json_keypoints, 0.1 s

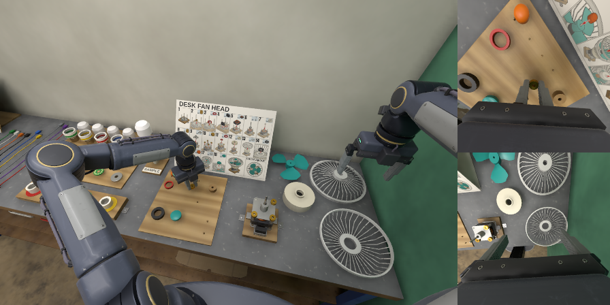R 465 -280 284, 0 0 -100, -1 -100 0, 110. L 488 254 46, 0 0 -100, 72 -70 0, 19. Base. Camera 53 17 712, 69 14 -71, 19 -98 0
{"right": {"points": [465.3, -279.6, 403.8, 465.9, -214.7, 283.8, 464.7, -344.7, 283.9]}, "left": {"points": [487.8, 254.4, 165.9, 501.6, 240.5, 46.0, 473.9, 267.4, 45.9]}, "base": [0.0, 0.0, 0.000]}

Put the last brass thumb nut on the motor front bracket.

{"right": {"points": [464.8, -279.7, 403.9, 465.6, -214.8, 283.9, 464.4, -344.8, 283.9]}, "left": {"points": [486.3, 247.2, 212.1, 493.9, 240.0, 92.2, 478.3, 253.2, 92.1]}}
